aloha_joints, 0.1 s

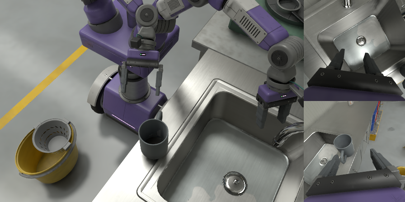R joints -58 46 16 91 95 -48 94, 371 331 326, 73 38 -57, 47 -88 0, 94. L joints 50 14 -23 69 8 61 153, 235 705 308, 23 25 -94, 74 -67 0, 59. Torso joints 147. Camera 771 638 1040, -45 -30 -84, -56 83 0
[0.879, 0.244, -0.397, 1.206, 0.145, 1.063, 2.676, 0.62, -1.005, 0.804, 0.275, 1.588, 1.667, -0.832, 1.636, 1.00, 0.147]

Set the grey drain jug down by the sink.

[0.879, 0.244, -0.397, 1.206, 0.144, 1.062, 2.676, 0.62, -0.971, 0.734, 0.285, 1.674, 1.661, -0.790, 1.625, 1.00, 0.147]
